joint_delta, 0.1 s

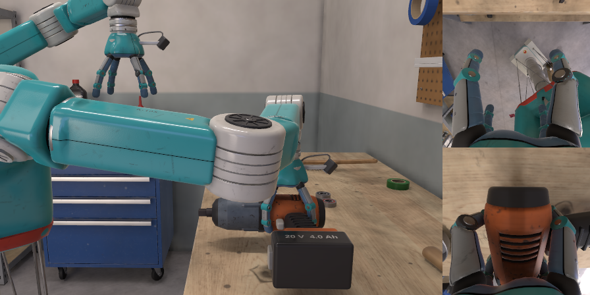R joints 55 66 -46 91 -101 98 33, 490 -406 951, -1 -6 -100, -100 0 1, 90, tips 0 -52 123, 55 0 125, 0 51 123, -48 0 123. L joints 121 23 -70 81 -61 97 -3, 352 -54 1198, 0 0 -100, 0 -100 0, 126, tips 0 73 123, 73 0 123, 0 -73 123, -73 0 123. Torso joints 459. Camera -113 -848 1247, 68 71 -20, 72 -69 0

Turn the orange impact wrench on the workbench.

R567487476472517584505485t500528497i457500494m499455488r542500488 L499504501507500498503500
